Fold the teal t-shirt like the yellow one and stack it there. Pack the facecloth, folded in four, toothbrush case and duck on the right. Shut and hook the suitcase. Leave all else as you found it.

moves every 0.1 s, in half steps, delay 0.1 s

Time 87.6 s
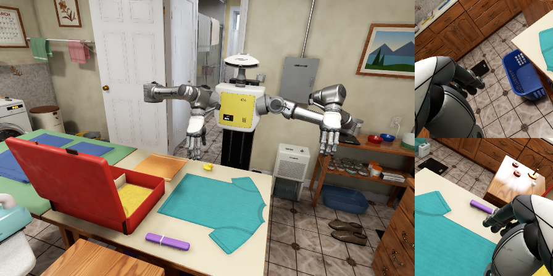C523 R501608465527596506468515406104t509490633i525612635m507613635r489613631e429564543 L626594458500600500532500595103t509510633i525388635m506387635r489387631e692594527

R565494548518512435500e477526520
R570482550522518427500e474534524
R570466550527524419500e475534526
R562450546535528412500e471538531
R550432540542534407500e471542533
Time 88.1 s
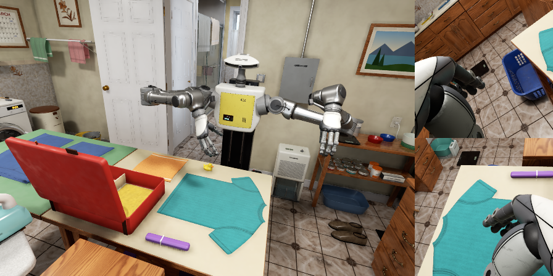C523 R520600477580558513474553419104t509490633i525612635m506613635r489613631e422571550 L626594458500600500532500595103t509510633i525388635m506387635r489387631e692594527

R533416529549540403500e471542538 Le500498500
R513406514558546398500e467542541
R485402494566550395500e469544546
R456408475573554392500e470542548
R427420460579556391500e471546552
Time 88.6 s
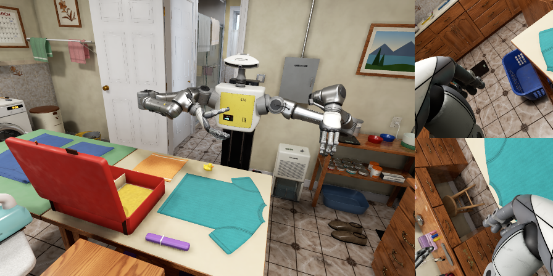C523 R522574477595476481516592464104t509490633i525612635m506613635r489613631e415579561 L626594458500600500532500595103t509510633i525388635m506387635r489387631e692594527

R401442445585558390500e474542549
R381466435588558392500e478544548
R368496431588558394500e483540542
R368516435587558396500
R376542445585556401500
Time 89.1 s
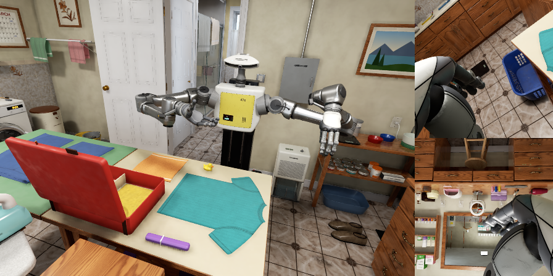C523 R491567457529458414584555501104t509490633i525612635m506613635r489613631e409586572 L626594458500600500532500595103t509510633i525388635m506387635r489387631e692594527

R393560459581554409500e498542518
R415578474580550418500e503540508
R445592494581544428500e506540500
R471600514582536436500e507534496
R495606534582528444500e508532493
